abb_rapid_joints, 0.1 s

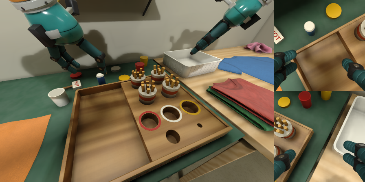R joints 53 99 -60 115 -87 39 -89, 460 -370 168, 46 27 -85, 50 -87 0, 79, tips 0 -49 146, 12 48 147, -12 48 147. L joints 71 37 -58 106 -122 85 -44, 478 17 142, 32 -19 -93, -53 -85 -1, 75, tips 0 47 146, 12 -45 146, -12 -45 146. Torso joints 485. Base. Head -20 40. Camera 188 -29 271, 72 -26 -64, -34 -94 0
T_ROB_R: MoveAbsJ [53.3,99.1,-60.1,114.8,-86.7,38.7,-88.6], vmax, fine, tool0;
T_ROB_R: g_MoveTo 79.3;
T_ROB_R: Set_thumb [0.0,-48.7,145.7];
T_ROB_R: Set_index [11.5,47.7,146.8];
T_ROB_R: Set_middle [-11.5,47.7,146.9];
T_ROB_L: MoveAbsJ [71.3,36.7,-58.4,105.8,-121.6,84.8,-44.4], vmax, fine, tool0;
T_ROB_L: g_MoveTo 74.9;
T_ROB_L: Set_thumb [0.0,46.6,145.5];
T_ROB_L: Set_index [11.5,-45.5,146.5];
T_ROB_L: Set_middle [-11.5,-45.4,146.4];
Set_torso [485.1];
Set_base [0.0,0.0,0.0];
Set_head [-20.0,40.1];

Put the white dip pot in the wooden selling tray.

T_ROB_R: MoveAbsJ [53.3,99.1,-60.1,114.7,-86.7,38.8,-88.6], vmax, fine, tool0;
T_ROB_R: g_MoveTo 79.7;
T_ROB_R: Set_thumb [0.0,-48.1,145.7];
T_ROB_R: Set_index [11.5,47.5,146.8];
T_ROB_R: Set_middle [-11.5,47.5,146.9];
T_ROB_L: MoveAbsJ [69.9,42.6,-56.8,105.8,-116.7,83.8,-51.2], vmax, fine, tool0;
T_ROB_L: g_MoveTo 75.5;
T_ROB_L: Set_thumb [0.0,46.2,145.5];
T_ROB_L: Set_index [11.5,-45.3,146.4];
T_ROB_L: Set_middle [-11.5,-45.3,146.4];
Set_base [0.2,0.0,0.0];
